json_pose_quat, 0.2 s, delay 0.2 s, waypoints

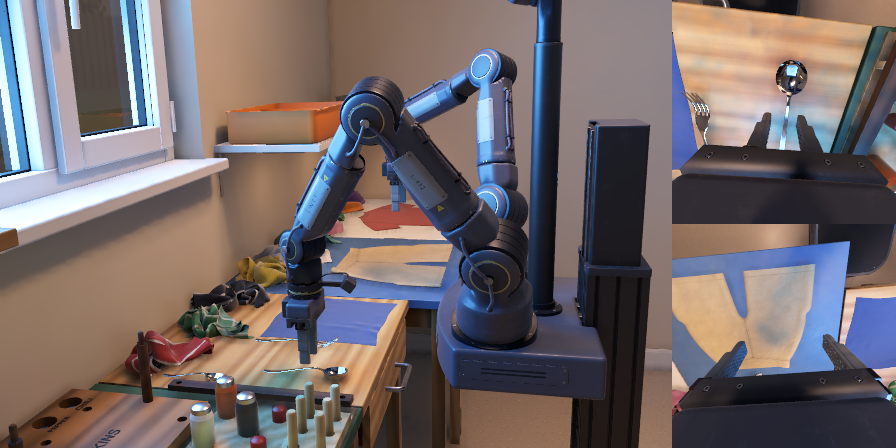R 334 -457 980, 0 0 -100, 0 100 0, 110. L 417 189 807, 0 0 -100, 0 100 0, 36. Base. Camera 44 1354 1353, 25 -94 -23, -97 -25 -4
{"right": {"position": [0.334, -0.457, 0.980], "rotation": [0.000, 0.001, -1.000, 0.000], "gripper": 0.110}, "left": {"position": [0.417, 0.189, 0.807], "rotation": [0.000, -0.001, 1.000, -0.001], "gripper": 0.036}, "base": [0.000, 0.000, 0.000]}

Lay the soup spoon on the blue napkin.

{"left": {"position": [0.417, 0.192, 0.796], "rotation": [-0.001, 0.000, 1.000, 0.000]}}
